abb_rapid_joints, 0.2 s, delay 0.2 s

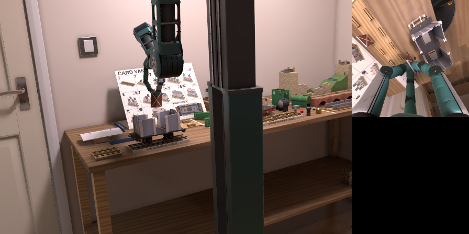R joints 80 -1 120 -29 -94 -132, 95 -321 202, 7 0 -100, 71 70 5, 2, tips 0 -8 153, 10 6 153, -7 4 152. Torso joints 843. Base. Camera 264 1103 436, -16 -96 -24, -98 18 -7
MoveAbsJ [79.7,-0.6,120.5,-28.8,-94.4,-131.8], vmax, fine, tool0;
g_MoveTo 2.4;
Set_thumb [0.0,-8.0,152.6];
Set_index [10.3,6.0,153.2];
Set_middle [-7.4,4.3,152.4];
Set_torso [842.5];
Set_base [0.0,0.0,0.0];

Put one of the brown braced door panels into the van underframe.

MoveAbsJ [76.7,-16.3,136.5,-27.6,-97.6,-129.6], vmax, fine, tool0;
g_MoveTo 0.0;
Set_thumb [0.0,-4.4,151.0];
Set_index [3.3,4.0,150.2];
Set_middle [-3.9,1.6,150.2];
